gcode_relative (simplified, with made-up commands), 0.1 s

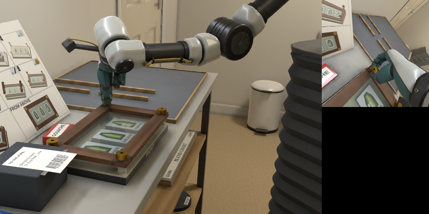R 535 -410 71, 0 0 -100, -44 -90 0, 17, tips 15 31 124, 23 63 125, 6 62 125, -10 43 56, -22 42 51. Base. Camera 988 506 434, -53 -77 -35, -83 56 3

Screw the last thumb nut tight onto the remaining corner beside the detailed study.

G91 G1 X0.0 Y0.0 Z0.0 A0.0 B0.0 C2.0 S3.1
M100 (thumb) -1.0 -11.0 4.0
M100 (index) 1.0 4.0 2.0
M100 (middle) 0.0 4.0 2.0
